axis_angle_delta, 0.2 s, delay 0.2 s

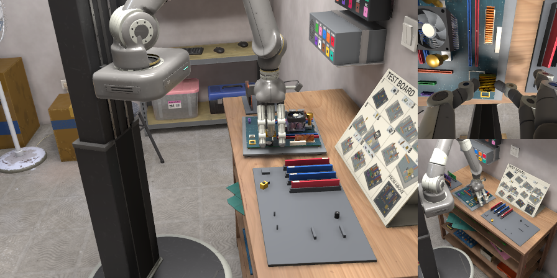R 416 167 82, 0 0 -100, 30 -95 0, 30, tips 0 -28 176, 30 101 174, 0 25 178, -30 106 172. Base. Camera 713 -1104 717, -33 83 -46, 94 34 -7

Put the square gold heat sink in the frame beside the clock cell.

position: -1.6 2.3 -1.9; rotation: 0.68 0.73 0.09 0.3; gripper: 1.5; thumb: 0.0 1.3 -0.4; index: 0.0 0.0 0.0; middle: 0.0 -1.8 -0.6; ring: 0.0 0.1 -0.1
base: 0.0 0.0 0.0
